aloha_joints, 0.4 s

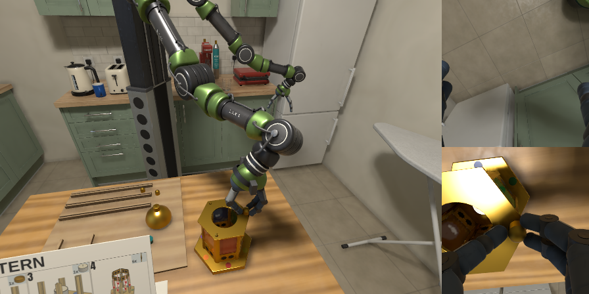R joints 31 40 48 -35 -108 -64, 546 -566 1022, 0 1 -100, 88 47 1, 14, tips 0 -17 144, 12 13 146, -12 15 146. L joints 18 37 41 -13 -116 -19, 568 399 953, 0 0 -100, -100 0 0, 126, tips 0 75 145, 12 -74 147, -12 -74 147. Torso joints 821. Base. Camera 601 -965 1484, -26 80 -54, 95 31 1
[0.311, 0.646, 0.714, -0.221, -2.022, -0.340, 1.00, 0.000, 0.075, 0.145, 0.012, -0.074, 0.147, -0.012, -0.074, 0.147, 0.538, 0.692, 0.843, -0.606, -1.877, -1.113, 0.11, 0.000, -0.017, 0.144, 0.012, 0.013, 0.146, -0.012, 0.015, 0.146, 0.821, 0.000, 0.000, 0.000]

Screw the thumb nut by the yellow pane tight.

[0.310, 0.649, 0.709, -0.221, -2.020, -0.339, 1.00, 0.000, 0.075, 0.145, 0.012, -0.074, 0.147, -0.012, -0.074, 0.147, 0.538, 0.443, 1.260, -0.595, -1.343, -2.086, 0.15, 0.000, -0.018, 0.145, 0.012, 0.018, 0.146, -0.012, 0.018, 0.146, 0.821, 0.000, 0.000, 0.000]
